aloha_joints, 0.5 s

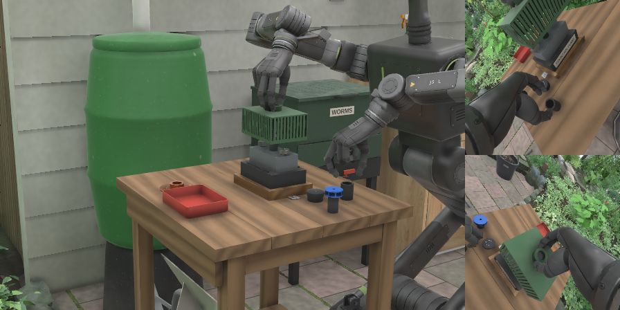R joints 119 26 -88 100 80 -73 53, 530 -3 219, 0 0 -100, 91 42 0, 29, tips 16 26 124, 24 69 125, 6 70 125, -10 42 56, -22 42 51. L joints 121 59 -115 136 61 -55 62, 420 156 72, -1 -1 -100, -90 44 0, 42, tips 15 -18 124, 24 -75 125, 6 -76 126, -10 -40 66, -21 -39 59. Torso joints 181. Base. Camera 1424 1340 519, -48 -84 -26, -87 50 1
[2.118, 1.034, -2.016, 2.371, 1.057, -0.961, 1.079, 0.44, 0.015, -0.018, 0.124, 0.024, -0.075, 0.125, 0.006, -0.076, 0.126, -0.010, -0.040, 0.066, -0.021, -0.039, 0.059, 2.070, 0.446, -1.537, 1.737, 1.389, -1.282, 0.922, 0.30, 0.016, 0.026, 0.124, 0.024, 0.069, 0.125, 0.006, 0.070, 0.125, -0.010, 0.042, 0.056, -0.022, 0.042, 0.051, 0.181, 0.000, 0.000, 0.000]

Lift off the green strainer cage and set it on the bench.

[2.172, 0.991, -1.956, 2.225, 1.381, -0.877, 0.792, 0.44, 0.015, -0.018, 0.124, 0.024, -0.075, 0.125, 0.006, -0.075, 0.126, -0.010, -0.040, 0.065, -0.021, -0.039, 0.059, 2.176, 0.405, -1.461, 1.600, 1.520, -1.381, 0.817, 0.14, 0.017, 0.046, 0.118, 0.022, 0.059, 0.122, 0.006, 0.062, 0.122, -0.011, 0.042, 0.056, -0.022, 0.042, 0.051, 0.181, 0.000, 0.000, 0.000]
